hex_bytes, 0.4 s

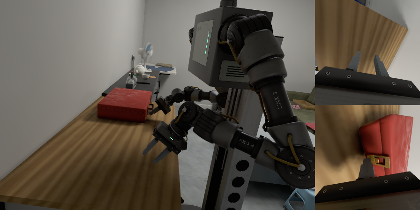R 8 480 1293, -74 67 4, -67 -74 3, 0. L 19 400 652, -57 82 4, -82 -57 5, 40. Base. Camera 520, 3 31 95, 99 -10 0

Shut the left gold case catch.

7F781A8487BD806808FFF800800800800800800A33800800800
